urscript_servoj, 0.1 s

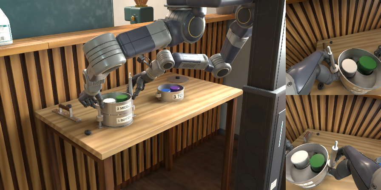R joints 7 35 -74 91 -2 -71 96, 466 119 102, 10 46 -88, 98 -21 0, 22, tips 15 29 124, 24 66 125, 6 65 124, -10 40 59, -21 40 53. L joints 82 79 -120 97 80 -17 34, 475 299 102, 6 -46 -88, -99 -13 0, 22, tips 14 -29 124, 24 -67 125, 6 -66 124, -10 -40 59, -21 -39 53. Torso joints 621. Base. Camera -537 959 579, 70 -63 -34, -68 -73 -2
servoj([0.1140, 0.6085, -1.2936, 1.5852, -0.0317, -1.2404, 1.6697]) # right
rq_move(197) # right
set_thumb([0.015, 0.029, 0.124]) # right
set_index([0.024, 0.066, 0.125]) # right
set_middle([0.006, 0.065, 0.124]) # right
set_ring([-0.010, 0.040, 0.059]) # right
set_little([-0.021, 0.040, 0.053]) # right
servoj([1.4349, 1.3797, -2.0912, 1.6900, 1.3909, -0.3038, 0.5866]) # left
rq_move(197) # left
set_thumb([0.014, -0.029, 0.124]) # left
set_index([0.024, -0.067, 0.125]) # left
set_middle([0.006, -0.066, 0.124]) # left
set_ring([-0.010, -0.040, 0.059]) # left
set_little([-0.021, -0.039, 0.053]) # left
set_torso([0.621])
set_base([0.000, 0.000, 0.0000])

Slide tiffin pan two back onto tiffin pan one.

servoj([0.2051, 0.5783, -1.3240, 1.6261, -0.0254, -1.2199, 1.6130]) # right
rq_move(238) # right
set_thumb([0.017, 0.052, 0.116]) # right
set_index([0.022, 0.053, 0.121]) # right
set_middle([0.006, 0.055, 0.120]) # right
set_ring([-0.010, 0.041, 0.057]) # right
set_little([-0.021, 0.040, 0.052]) # right
servoj([1.4332, 1.3387, -2.0748, 1.7324, 1.1789, -0.3418, 0.7822]) # left
rq_move(237) # left
set_thumb([0.018, -0.056, 0.114]) # left
set_index([0.021, -0.053, 0.121]) # left
set_middle([0.006, -0.053, 0.119]) # left
set_ring([-0.010, -0.041, 0.057]) # left
set_little([-0.021, -0.040, 0.052]) # left
